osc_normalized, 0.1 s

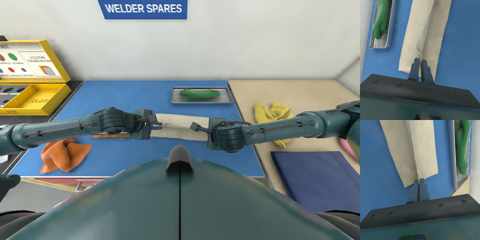R 390 -127 839, 61 2 -79, 79 -8 61, 2. L 415 93 845, 45 -49 -75, -83 8 -56, 8. Base. Head 0 52. Camera 105 0 1278, 62 0 -78, 0 -100 0

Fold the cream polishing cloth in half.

[-0.013, 0.004, -0.016, -0.009, -0.011, -0.009, 0.99, -0.015, 0.005, -0.016, 0.003, -0.019, -0.006, 0.89, 0.000, 0.000, 0.000, 0.000, 0.000]
